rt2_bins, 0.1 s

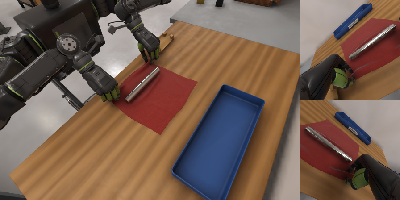R 432 -117 896, 4 0 -100, 100 1 4, 7, tips 14 30 124, 16 60 125, 6 43 75, -10 40 66, -21 39 60. L 426 113 896, 2 0 -100, -100 0 -2, 5, tips 15 -30 125, 16 -57 126, 6 -44 74, -10 -40 66, -22 -39 60. Base. Camera 802 -306 1376, -41 42 -81, 79 61 -8

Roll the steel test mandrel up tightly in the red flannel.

0 129 128 128 128 128 128 251 128 129 128 128 127 128 128 128 128 128 128 128 128 128 128 129 128 128 128 128 128 255 128 127 128 128 130 127 128 128 128 128 128 128 128 128 128 128 128 128
